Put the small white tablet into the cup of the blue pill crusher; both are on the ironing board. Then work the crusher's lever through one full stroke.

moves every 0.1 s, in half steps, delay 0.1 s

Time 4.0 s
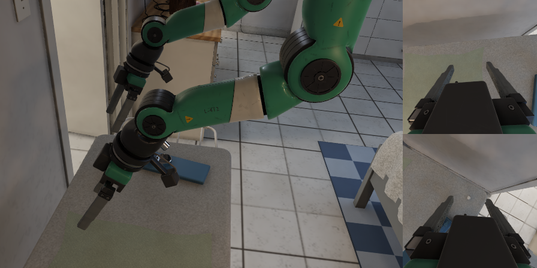C534 R454629444460591486467500594080e532543459 L459630369452588504508500600080e542545362

R500558500e498556499 L500558500e500556500
R500540500e506554500 L500542500e504552500
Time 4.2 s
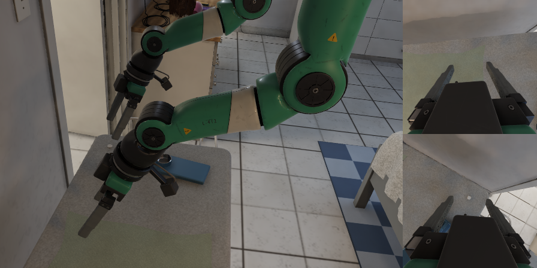C534 R454636444460591486467500594080e531550459 L459636369452588504508500600080e541552362

R500522500
hold
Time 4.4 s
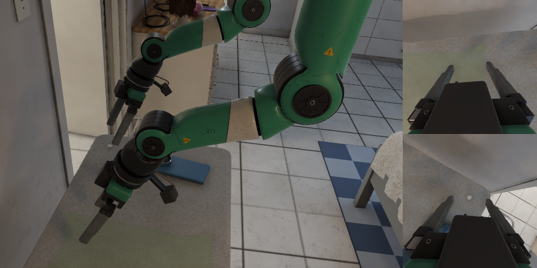C534 R454638444460591486467500594080e532552459 L459639369452588504508500600080e542554362

hold
hold
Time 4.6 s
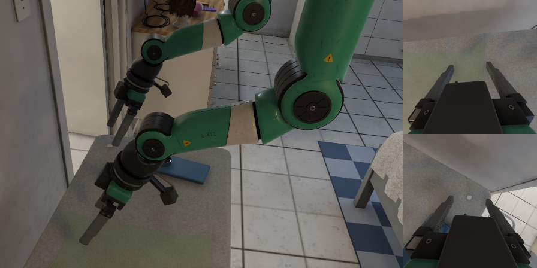C534 R454638444460591486467500594080e532554459 L459639369452588504508500600080e542556362

R491520494500500500460
R484538491500500500460
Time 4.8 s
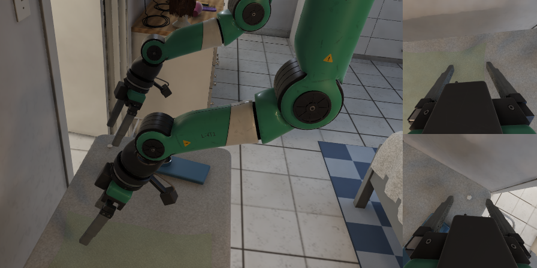C534 R454639444460591486467500594080e532554459 L459639369452588504508500600080e542556362

R482546491500500500460
R487540495500500500462
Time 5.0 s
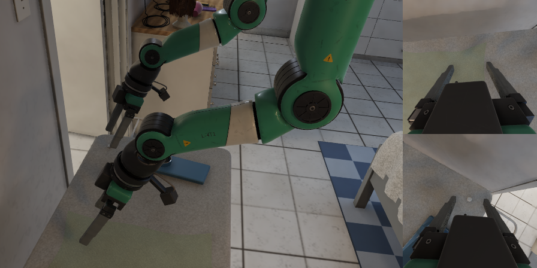C534 R452643443460591486467500594053e527552459 L459639369452588504508500600080e542556362

R494528498
R498516499
